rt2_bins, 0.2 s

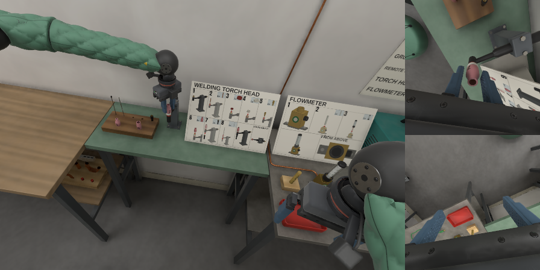R 498 -611 1212, 0 0 -100, 0 100 0, 110. L 857 -83 1056, 0 0 -100, 93 -36 0, 33. Base. Camera 289 -422 1604, 65 19 -73, 38 -92 10

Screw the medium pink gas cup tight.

0 128 128 128 128 128 128 0 128 128 128 128 128 152 193 128 128 128
